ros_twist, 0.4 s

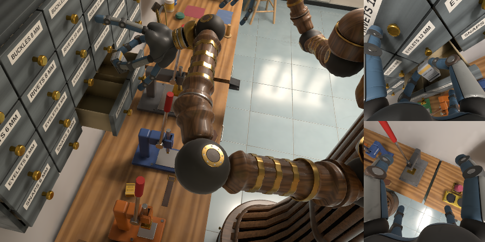R 521 -675 1399, 61 22 -76, -20 -89 -42, 195, tips 0 -110 179, 109 0 179, 0 109 179, -109 0 179. L 799 2 1558, 90 16 -41, 14 -99 -7, 36, tips 0 28 179, 129 0 170, 0 -27 179, -129 0 170. Camera 497 680 2165, 9 -62 -78, -98 -21 5

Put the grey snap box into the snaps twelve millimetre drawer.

right_twist: {linear: {x: -0.001, y: 0.001, z: 0.001}, angular: {x: 0.00, y: 0.00, z: 0.00}}
right_gripper: {position: 0.195}
right_thumb: {thumb_x: 0.000, thumb_y: 0.000, thumb_z: 0.000}
right_index: {index_x: 0.000, index_y: 0.000, index_z: 0.000}
right_middle: {middle_x: 0.000, middle_y: 0.000, middle_z: 0.000}
right_ring: {ring_x: 0.000, ring_y: 0.000, ring_z: 0.000}
left_twist: {linear: {x: 0.002, y: -0.001, z: -0.074}, angular: {x: 0.00, y: 0.00, z: 0.00}}
left_gripper: {position: 0.021}
left_thumb: {thumb_x: 0.000, thumb_y: 0.000, thumb_z: 0.000}
left_index: {index_x: 0.000, index_y: 0.000, index_z: 0.000}
left_middle: {middle_x: 0.000, middle_y: 0.000, middle_z: 0.000}
left_ring: {ring_x: 0.000, ring_y: 0.000, ring_z: 0.000}
